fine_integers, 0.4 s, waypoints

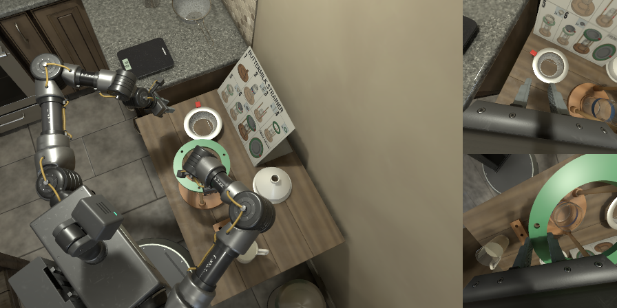R 445 25 242, -1 -1 -100, 45 89 -1, 30. L 544 384 235, 53 -5 -85, -9 -100 0, 34. Base. Camera 193 -336 1592, 27 27 -92, 75 -66 3
44522,2459,24160,-7321,-30482,123,2963,54444,38366,23514,29920,-1334,8653,3391,0,0,0

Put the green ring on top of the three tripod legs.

44607,2548,23224,-7502,-30423,-39,0,54423,38349,23535,29921,-1333,8657,3391,12,0,0
